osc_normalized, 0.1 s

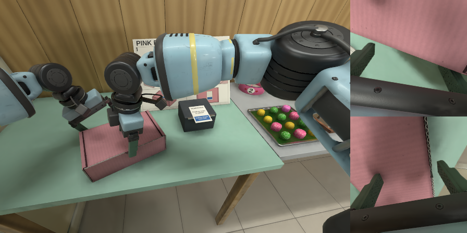R 537 33 78, 5 20 -98, -97 -21 -9, 94. L 654 108 53, 9 -35 -93, -20 91 -36, 110. Base. Head -16 40. Camera 222 -24 406, 74 -21 -64, -28 -96 0

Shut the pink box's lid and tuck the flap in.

[0.000, 0.000, 0.000, 0.000, 0.000, 0.000, -0.70, 0.000, 0.000, 0.000, 0.000, 0.000, 0.000, -0.99, 0.000, 0.000, 0.000, 0.000, 0.000]
